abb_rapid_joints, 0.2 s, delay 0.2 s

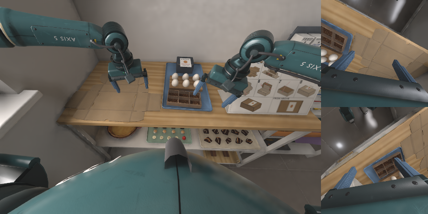R joints 91 49 -88 111 -87 80 -103, 445 -153 1026, 9 21 -97, 25 94 23, 110. L joints 112 40 -114 107 -85 72 -101, 477 167 1024, 17 0 -99, -27 96 -5, 110. Torso joints 431. Base. Head 6 50. Camera 105 7 1354, 64 7 -77, 10 -99 0
T_ROB_R: MoveAbsJ [91.4,49.1,-87.7,110.8,-86.6,79.8,-103.5], vmax, fine, tool0;
T_ROB_R: g_MoveTo 110.0;
T_ROB_L: MoveAbsJ [112.5,40.2,-114.2,106.7,-85.0,71.9,-100.5], vmax, fine, tool0;
T_ROB_L: g_MoveTo 110.0;
Set_torso [431.1];
Set_base [0.0,0.0,0.0];
Set_head [5.9,50.1];

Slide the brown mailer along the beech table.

T_ROB_R: MoveAbsJ [91.4,49.2,-87.7,110.8,-86.7,79.8,-103.5], vmax, fine, tool0;
T_ROB_L: MoveAbsJ [112.5,40.1,-114.2,106.6,-85.0,71.9,-100.5], vmax, fine, tool0;
Set_base [23.2,-8.3,12.8];
